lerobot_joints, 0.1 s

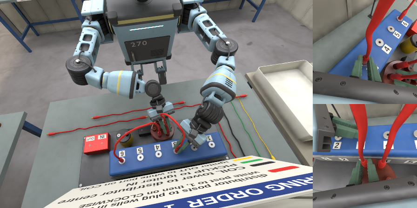R joints 111 15 -102 91 -136 62 78, 620 15 123, 68 18 -71, 25 -97 0, 14. L joints 107 17 -94 52 -65 44 -37, 714 44 132, 35 -61 -71, -87 -49 0, 14. Torso joints 450. Base. Camera 876 -50 765, -54 5 -84, 16 99 -4
{"right_j1.pos": 110.6, "right_j2.pos": 14.6, "right_j3.pos": -101.9, "right_j4.pos": 90.9, "right_j5.pos": -135.7, "right_j6.pos": 61.7, "right_j7.pos": 78.1, "right_grip.pos": 12, "left_j1.pos": 106.6, "left_j2.pos": 17.2, "left_j3.pos": -93.8, "left_j4.pos": 52.1, "left_j5.pos": -65.0, "left_j6.pos": 44.4, "left_j7.pos": -37.2, "left_grip.pos": 12, "t1.pos": 450.2, "forward.pos": 0.0, "left.pos": 0.0, "turn_left.pos": 0.0}

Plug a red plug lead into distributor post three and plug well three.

{"right_j1.pos": 110.3, "right_j2.pos": 14.8, "right_j3.pos": -101.8, "right_j4.pos": 91.1, "right_j5.pos": -136.2, "right_j6.pos": 61.5, "right_j7.pos": 78.5, "right_grip.pos": 26, "left_j1.pos": 106.5, "left_j2.pos": 17.4, "left_j3.pos": -93.8, "left_j4.pos": 52.3, "left_j5.pos": -65.0, "left_j6.pos": 44.3, "left_j7.pos": -37.2, "left_grip.pos": 21, "t1.pos": 450.6, "forward.pos": 0.1, "left.pos": 0.0, "turn_left.pos": 0.0}
